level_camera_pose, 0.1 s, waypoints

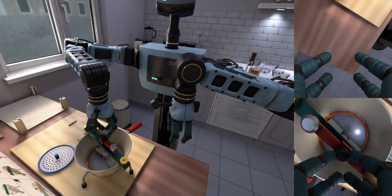R -144 372 379, 1 100 0, -100 1 -6, 19, tips 18 -18 130, 19 17 130, -19 8 127, -19 -8 128. L 110 327 335, 0 100 0, 1 0 100, 34, tips 19 25 131, 19 -25 131, -19 -25 131, -19 25 131. Base. Camera 1422, 2 51 86, 100 -4 0
R464593345501600500400501494019t500500500i500500500m500500500r500500500 L528582334500600500501500600034t500500500i500500500m500500500r500500500 B500500500

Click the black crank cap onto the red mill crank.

R464588345500600500400500495026t500495500i500505500m500508501r500492501 L528582334500600500500500600034t501500501
